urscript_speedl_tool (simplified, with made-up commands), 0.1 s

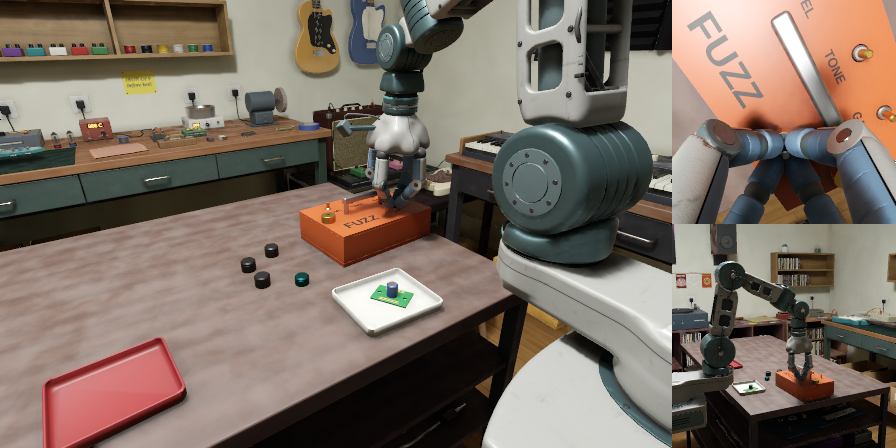R 103 254 690, -3 100 5, 63 -2 77, 9, tips 0 -14 157, 15 0 158, 0 14 158, -13 0 157. Base. Camera 1222, -1 41 91, 100 3 0

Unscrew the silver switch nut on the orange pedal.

speedl(in_tool([-0.002, 0.002, -0.001, -0.02, 0.02, -2.24]), a=5)
rq_move(240)
set_thumb([0.000, 0.000, 0.000])
set_index([0.000, 0.000, 0.000])
set_middle([0.000, 0.000, 0.000])
set_ring([0.000, 0.000, 0.000])
set_base([0.000, 0.000, 0.00])
